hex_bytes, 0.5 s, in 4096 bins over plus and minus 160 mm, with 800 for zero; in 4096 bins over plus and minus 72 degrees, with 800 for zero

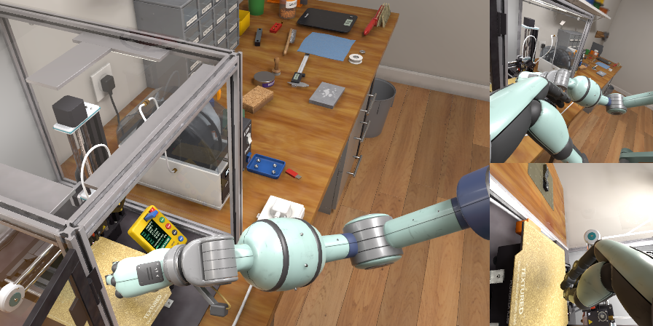R -211 701 478, -44 70 56, -88 -19 -44, 0, tips 15 43 123, 24 52 126, 5 49 125, -10 41 59. L 24 509 186, 67 65 36, 46 2 -89, 96, tips 15 12 123, 21 -106 124, 4 -106 125, -13 -107 122. Camera 812, 0 66 75, 100 0 0

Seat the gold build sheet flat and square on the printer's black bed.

81088E98283F9EAB73FFF80080080080080080080080080080080D806800800800800800800000800800800800800800800800800800800800
